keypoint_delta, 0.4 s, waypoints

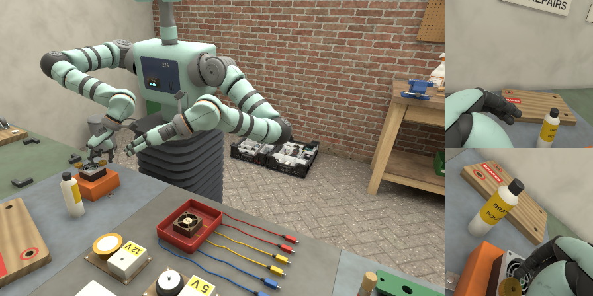R -379 445 755, 0 100 0, -80 0 -61, 22, tips 13 15 104, 13 63 105, 6 36 62. L -213 326 650, -71 58 40, 49 0 87, 73, tips 13 4 105, 18 -82 106, 4 -82 105. Base. Camera 544, 1 45 89, 100 -3 0

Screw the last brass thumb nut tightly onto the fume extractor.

R497477504492501494502499496t500500500i500500500m500500500 L500500500t500500500i500499500m500500500 B500500500
